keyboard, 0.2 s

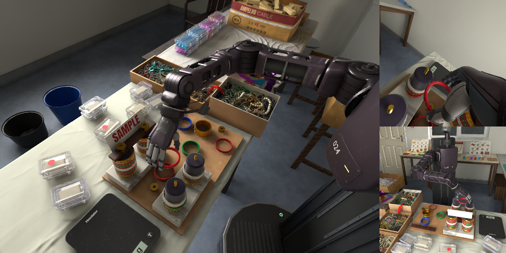R -21 514 357, 10 99 -8, -51 -2 -86, 66, tips 15 2 104, 18 84 105, 5 78 105, -11 85 102, -24 84 88. Base. Camera 693, 6 73 68, 100 -8 0

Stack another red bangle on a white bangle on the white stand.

> d13 r11 s37 x15
